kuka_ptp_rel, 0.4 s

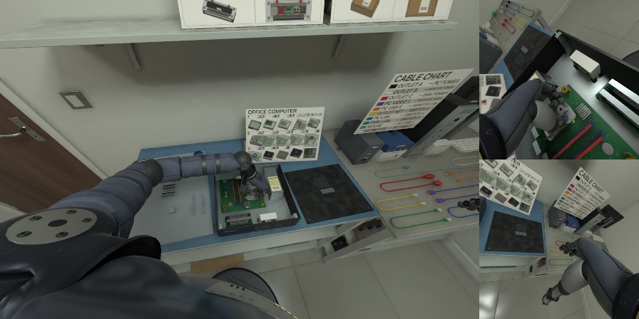R joints 82 101 -73 129 -101 64 -149, 410 -410 374, 0 0 -100, 100 0 0, 96, tips 15 -12 123, 21 106 124, 4 106 125, -13 107 122, -28 104 102. L joints 47 34 -72 91 64 -60 -22, 477 100 65, -7 22 -97, -29 93 23, 23, tips 15 -28 124, 24 -66 125, 6 -66 125, -10 -41 65, -21 -39 57. Torso joints 820. Base. Camera 122 28 728, 60 24 -76, 37 -93 0

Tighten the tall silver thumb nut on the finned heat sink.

L: GRIP(15.0)
L: SET_thumb({thumb_x -0.1, thumb_y -3.8, thumb_z -0.1})
L: SET_index({index_x 0.0, index_y 4.9, index_z -0.1})
L: SET_middle({middle_x 0.0, middle_y 4.8, middle_z 0.0})
L: SET_little({little_x -0.5, little_y 0.1, little_z 1.3})
